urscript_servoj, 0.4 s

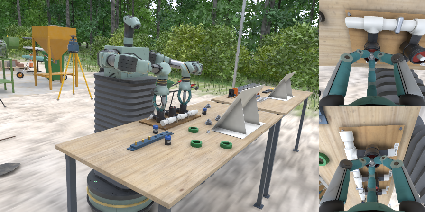R joints 92 28 -100 120 -123 98 94, 402 -83 97, 0 0 -100, -85 53 0, 12, tips 0 -13 145, 12 7 145, -13 7 146. L joints 78 43 -82 124 -137 117 -16, 402 179 97, 0 1 -100, 54 -84 0, 12, tips 0 13 146, 13 -7 145, -12 -7 146. Torso joints 348. Base. Camera 1301 -1280 484, -59 77 -24, 79 62 6
servoj([1.6045, 0.4803, -1.7405, 2.0907, -2.1489, 1.7084, 1.6468]) # right
rq_move(234) # right
set_thumb([0.000, -0.013, 0.145]) # right
set_index([0.012, 0.007, 0.145]) # right
set_middle([-0.013, 0.007, 0.146]) # right
servoj([1.3582, 0.7553, -1.4267, 2.1718, -2.3881, 2.0410, -0.2815]) # left
rq_move(233) # left
set_thumb([0.000, 0.013, 0.146]) # left
set_index([0.013, -0.007, 0.145]) # left
set_middle([-0.012, -0.007, 0.146]) # left
set_torso([0.348])
set_base([0.000, 0.000, 0.0000])

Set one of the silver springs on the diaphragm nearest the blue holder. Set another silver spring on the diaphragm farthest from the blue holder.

servoj([1.6053, 0.4800, -1.7400, 2.0897, -2.1478, 1.7092, 1.6458]) # right
rq_move(221) # right
set_thumb([0.000, -0.018, 0.146]) # right
set_index([0.015, 0.009, 0.146]) # right
set_middle([-0.016, 0.009, 0.146]) # right
servoj([1.3582, 0.7553, -1.4267, 2.1705, -2.3880, 2.0410, -0.2826]) # left
rq_move(220) # left
set_thumb([0.000, 0.018, 0.146]) # left
set_index([0.017, -0.009, 0.145]) # left
set_middle([-0.015, -0.009, 0.146]) # left
set_base([0.000, 0.000, -0.0002])
